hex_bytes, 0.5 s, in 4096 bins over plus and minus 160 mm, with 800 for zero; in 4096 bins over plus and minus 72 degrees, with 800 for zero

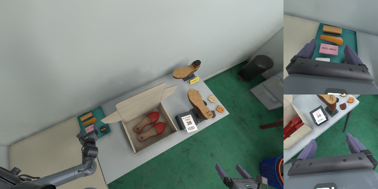R 426 713 -77, -1 75 66, 100 4 -4, 94. L -379 917 140, -40 57 71, 87 0 49, 89. Base. Head 20 66. Camera 1791, 0 91 41, 100 0 0

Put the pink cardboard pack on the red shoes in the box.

8008008008008008000006C37F29E0801805800168800800800800800
